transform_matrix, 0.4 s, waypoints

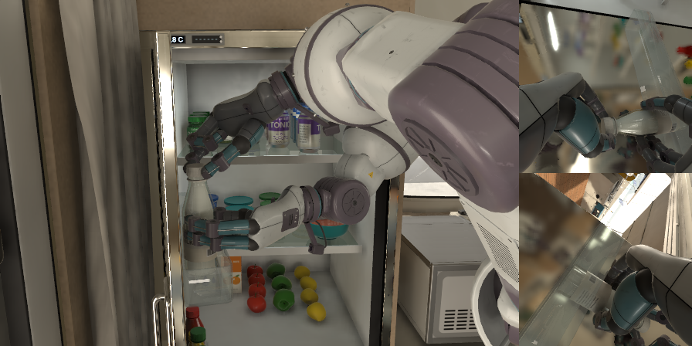R 502 445 250, 85 52 2, -52 85 -1, 48, tips 22 24 153, 31 92 154, 6 93 154. L 506 441 346, 9 77 -63, -100 8 -3, 14, tips 22 -34 153, 24 -83 154, 9 -54 88. Camera -65 923 498, 66 -72 -22, -74 -67 -1
right matrix: 0.024 -0.520 0.854 0.502 0.007 0.854 0.520 0.445 -1.000 -0.006 0.024 0.250; gripper: 0.048; thumb: 0.022 0.024 0.153; index: 0.031 0.092 0.154; middle: 0.006 0.093 0.154
left matrix: -0.029 -0.996 0.086 0.506 -0.633 0.085 0.769 0.441 -0.774 -0.033 -0.633 0.346; gripper: 0.014; thumb: 0.022 -0.034 0.153; index: 0.024 -0.083 0.154; middle: 0.009 -0.054 0.088

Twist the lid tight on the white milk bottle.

right matrix: 0.025 -0.520 0.854 0.502 0.005 0.854 0.520 0.447 -1.000 -0.009 0.024 0.250; gripper: 0.033; thumb: 0.024 0.056 0.145; index: 0.030 0.071 0.149; middle: 0.007 0.081 0.151
left matrix: -0.223 -0.922 0.317 0.503 -0.594 0.386 0.706 0.444 -0.773 -0.031 -0.634 0.345; gripper: 0.000; thumb: 0.023 -0.050 0.149; index: 0.026 -0.065 0.149; middle: 0.009 -0.054 0.081
